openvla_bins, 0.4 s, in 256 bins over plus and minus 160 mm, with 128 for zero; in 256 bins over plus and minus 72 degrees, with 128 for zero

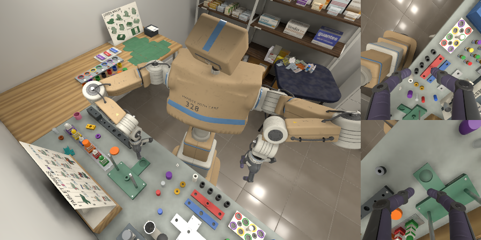R -235 192 1046, -4 60 80, 18 79 -58, 24, tips 0 -21 146, 0 20 146. L 285 233 815, -4 61 79, 4 80 -60, 37, tips 0 27 146, 0 -27 147. Base. Camera 1081, 4 -60 -80

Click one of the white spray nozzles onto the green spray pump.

199 137 126 129 114 109 49 128 128 128 128 128 128 129 129 128 128 128 128 76 128 128 128 128 128 128 128 128 128
